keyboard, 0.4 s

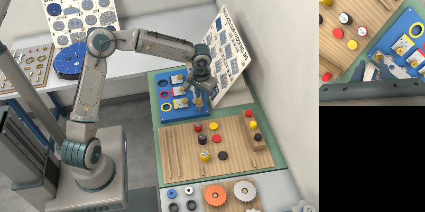R 51 913 812, 0 100 0, -77 0 63, 33. Base. Camera 1037, -11 75 65, 99 14 0

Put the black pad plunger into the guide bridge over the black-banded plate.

> d54 f4 s48 q37 l1 x1
